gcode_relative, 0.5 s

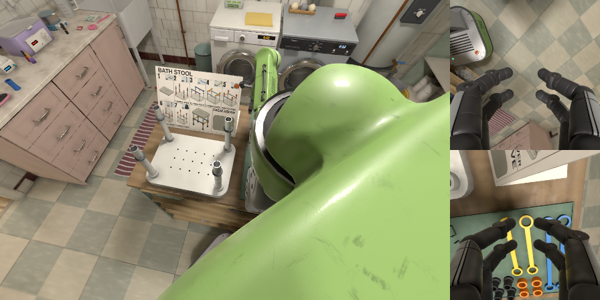R 394 -600 157, 4 0 -100, 45 -89 2, 24, tips 19 -20 147, 18 20 147, -18 20 146, -18 -20 147. L 162 584 149, 0 0 -100, 26 97 0, 34, tips 18 25 146, 18 -25 146, -18 -25 147, -18 25 147. Base. Head -47 59. Camera 78 -50 805, 35 -38 -86, -73 -68 0

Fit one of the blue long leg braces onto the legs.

T1 G91 G1 X-40.3 Y-81.4 Z-46.2 A-2.2 B0.5 C3.8 S24.5
T2 G91 G1 X0.1 Y-0.9 Z0.5 A0.0 B0.0 C0.0 S34.6
